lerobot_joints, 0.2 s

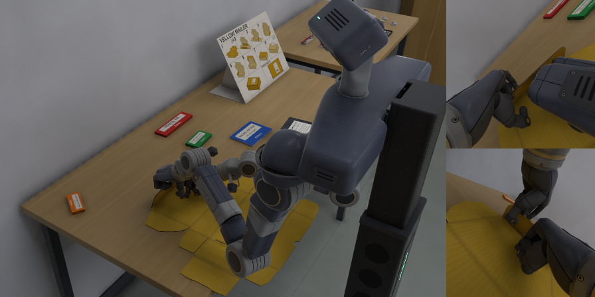R joints -12 2 -13 96 3 -33 -3, 506 5 13, 40 20 -89, 80 39 45, 0, tips 21 44 80, 17 47 124, 6 44 75, -10 40 66, -22 39 60. L joints -11 20 -12 94 -6 -73 15, 536 52 43, 9 -1 -100, -98 15 -9, 25, tips 16 -18 107, 17 -74 107, 6 -43 73, -10 -40 66, -21 -39 60. Torso joints 550. Base. Camera -265 971 1040, 45 -69 -57, -83 -55 1
{"right_j1.pos": -11.7, "right_j2.pos": 1.6, "right_j3.pos": -12.8, "right_j4.pos": 95.5, "right_j5.pos": 3.2, "right_j6.pos": -33.4, "right_j7.pos": -2.8, "right_grip.pos": 0, "right_thumb_x.pos": 21.2, "right_thumb_y.pos": 43.8, "right_thumb_z.pos": 80.3, "right_index_x.pos": 17.3, "right_index_y.pos": 46.8, "right_index_z.pos": 124.2, "right_middle_x.pos": 6.2, "right_middle_y.pos": 43.7, "right_middle_z.pos": 74.6, "right_ring_x.pos": -10.0, "right_ring_y.pos": 40.2, "right_ring_z.pos": 66.0, "right_little_x.pos": -22.3, "right_little_y.pos": 38.9, "right_little_z.pos": 59.9, "left_j1.pos": -11.0, "left_j2.pos": 20.3, "left_j3.pos": -11.9, "left_j4.pos": 93.5, "left_j5.pos": -6.0, "left_j6.pos": -72.6, "left_j7.pos": 14.6, "left_grip.pos": 26, "left_thumb_x.pos": 15.9, "left_thumb_y.pos": -18.4, "left_thumb_z.pos": 106.5, "left_index_x.pos": 16.5, "left_index_y.pos": -74.2, "left_index_z.pos": 106.5, "left_middle_x.pos": 6.3, "left_middle_y.pos": -43.0, "left_middle_z.pos": 73.3, "left_ring_x.pos": -9.8, "left_ring_y.pos": -40.0, "left_ring_z.pos": 66.3, "left_little_x.pos": -21.2, "left_little_y.pos": -39.2, "left_little_z.pos": 59.8, "t1.pos": 550.4, "forward.pos": 0.0, "left.pos": 0.0, "turn_left.pos": 0.0}

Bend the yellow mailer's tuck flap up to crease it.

{"right_j1.pos": -11.6, "right_j2.pos": 1.7, "right_j3.pos": -12.7, "right_j4.pos": 94.6, "right_j5.pos": 3.2, "right_j6.pos": -33.5, "right_j7.pos": -3.0, "right_grip.pos": 0, "right_thumb_x.pos": 21.7, "right_thumb_y.pos": 44.3, "right_thumb_z.pos": 80.5, "right_index_x.pos": 16.5, "right_index_y.pos": 49.5, "right_index_z.pos": 125.0, "right_middle_x.pos": 6.4, "right_middle_y.pos": 44.1, "right_middle_z.pos": 75.2, "right_ring_x.pos": -10.2, "right_ring_y.pos": 40.2, "right_ring_z.pos": 66.3, "right_little_x.pos": -22.2, "right_little_y.pos": 38.7, "right_little_z.pos": 60.3, "left_j1.pos": -10.9, "left_j2.pos": 30.0, "left_j3.pos": -10.7, "left_j4.pos": 83.0, "left_j5.pos": -2.4, "left_j6.pos": -78.0, "left_j7.pos": 12.7, "left_grip.pos": 25, "left_thumb_x.pos": 15.9, "left_thumb_y.pos": -18.5, "left_thumb_z.pos": 106.5, "left_index_x.pos": 17.1, "left_index_y.pos": -70.4, "left_index_z.pos": 105.4, "left_middle_x.pos": 6.2, "left_middle_y.pos": -43.6, "left_middle_z.pos": 74.8, "left_ring_x.pos": -9.9, "left_ring_y.pos": -40.0, "left_ring_z.pos": 66.3, "left_little_x.pos": -20.9, "left_little_y.pos": -39.3, "left_little_z.pos": 59.9, "t1.pos": 549.8, "forward.pos": -0.1, "left.pos": -0.1, "turn_left.pos": 0.0}
